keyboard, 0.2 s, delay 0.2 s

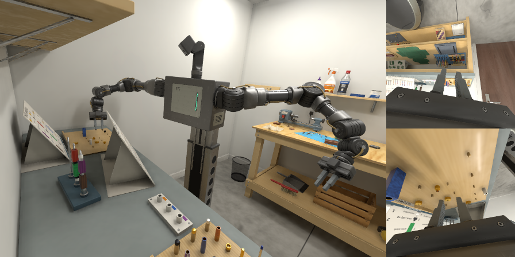R -631 399 1183, 30 78 -54, 87 1 50, 29. L 557 366 612, -61 74 -28, 35 -7 -93, 22. Base. Camera 1341, 3 28 96, 100 -9 0

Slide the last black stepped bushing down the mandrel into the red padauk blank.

R> a7 f5 w39 e1
